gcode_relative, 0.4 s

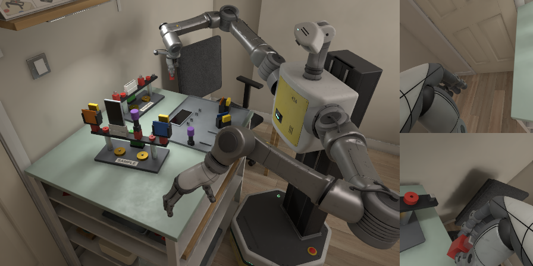R 496 -588 179, -1 0 -100, -15 -99 0, 21, tips 16 32 134, 26 69 135, 7 69 136, -11 47 60. L 604 339 233, 0 0 -100, -100 0 0, 104, tips 9 10 133, 25 -112 135, 6 -113 135, -11 -113 131. Base. Camera 710 848 872, -20 -77 -61, -97 25 0

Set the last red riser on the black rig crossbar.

T1 G91 G1 X47.0 Y-55.0 Z7.5 A-0.3 B-0.4 C29.3 S6.0
T2 G91 G1 X-0.3 Y-0.3 Z0.3
